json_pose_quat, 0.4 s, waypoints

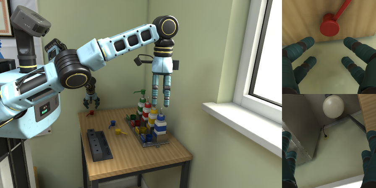R 575 -114 421, 0 0 -100, 0 100 0, 112, tips 19 -66 131, 19 66 131, -19 66 131, -19 -66 131. L 98 647 66, -10 41 -91, -97 -24 0, 44, tips 19 30 131, 19 -30 131, -19 -30 131, -19 30 131. Base. Camera 553 -787 642, -6 95 -31, 100 7 4
{"right": {"position": [0.575, -0.114, 0.421], "rotation": [0.001, 0.000, -1.000, 0.001], "gripper": 0.112, "thumb": [0.019, -0.066, 0.131], "index": [0.019, 0.066, 0.131], "middle": [-0.019, 0.066, 0.131], "ring": [-0.019, -0.066, 0.131]}, "left": {"position": [0.098, 0.647, 0.066], "rotation": [0.134, -0.768, 0.602, 0.171], "gripper": 0.044, "thumb": [0.019, 0.030, 0.131], "index": [0.019, -0.030, 0.131], "middle": [-0.019, -0.030, 0.131], "ring": [-0.019, 0.030, 0.131]}, "base": [0.000, 0.000, 0.000]}

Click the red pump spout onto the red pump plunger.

{"left": {"position": [0.098, 0.645, 0.035], "gripper": 0.042, "thumb": [0.019, 0.027, 0.131], "index": [0.019, -0.027, 0.131], "middle": [-0.019, -0.027, 0.131], "ring": [-0.019, 0.027, 0.131]}}
